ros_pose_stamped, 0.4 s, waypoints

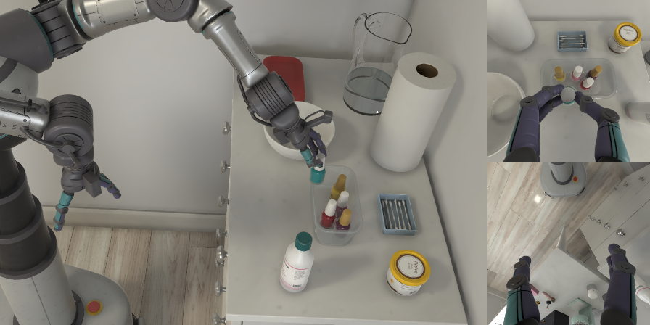R 325 25 193, 0 0 -100, 0 100 0, 83, tips 0 -50 96, 8 49 97, -8 49 97. L 466 416 137, 45 40 -80, 63 -78 -3, 9, tips 0 10 95, 8 -10 96, -8 -10 96. Camera 833 -211 899, -44 50 -74, 70 71 7
right_pose: {position: {x: 0.3254, y: 0.0251, z: 0.1931}, orientation: {x: 0.000, y: 1.000, z: 0.000, w: 0.000}}
right_gripper: {position: 0.0832}
right_thumb: {thumb_x: 0.0000, thumb_y: -0.0498, thumb_z: 0.0961}
right_index: {index_x: 0.0076, index_y: 0.0490, index_z: 0.0969}
right_middle: {middle_x: -0.0076, middle_y: 0.0490, middle_z: 0.0969}
left_pose: {position: {x: 0.4660, y: 0.4156, z: 0.1370}, orientation: {x: -0.895, y: -0.313, z: -0.296, w: 0.118}}
left_gripper: {position: 0.0095}
left_thumb: {thumb_x: 0.0000, thumb_y: 0.0104, thumb_z: 0.0949}
left_index: {index_x: 0.0076, index_y: -0.0103, index_z: 0.0962}
left_middle: {middle_x: -0.0076, middle_y: -0.0104, middle_z: 0.0960}

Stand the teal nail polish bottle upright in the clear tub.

right_pose: {position: {x: 0.3254, y: 0.0249, z: 0.1932}, orientation: {x: 0.000, y: 1.000, z: 0.000, w: 0.001}}
left_pose: {position: {x: 0.4776, y: 0.4234, z: 0.1335}, orientation: {x: -0.897, y: -0.315, z: -0.290, w: 0.113}}
left_gripper: {position: 0.0000}
left_thumb: {thumb_x: 0.0000, thumb_y: -0.0030, thumb_z: 0.0876}
left_index: {index_x: 0.0076, index_y: 0.0016, index_z: 0.0913}
left_middle: {middle_x: -0.0076, middle_y: -0.0001, middle_z: 0.0913}
